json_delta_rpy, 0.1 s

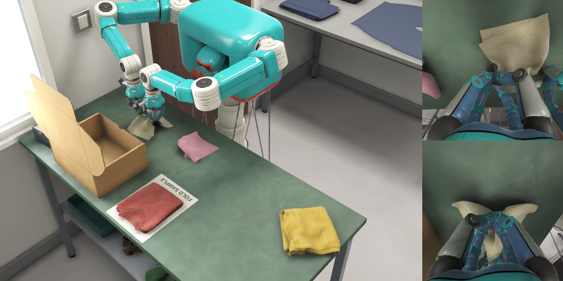R 401 -138 69, 0 7 -100, -79 61 4, 0, tips 0 -4 123, 4 0 124, 0 6 122, -10 0 124. L 391 -40 72, 1 -4 -100, 76 -65 3, 0, tips 0 8 119, 2 0 124, 0 -6 125, -9 0 121. Base. Camera 1237 1293 1257, -50 -58 -64, -74 67 -3

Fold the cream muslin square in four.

{"right": {"position": {"x": 2.6, "y": 0.9, "z": 7.8}, "rotation": {"roll": -0.3, "pitch": -0.1, "yaw": -0.3}}, "left": {"position": {"x": 2.8, "y": 0.2, "z": 7.7}}}
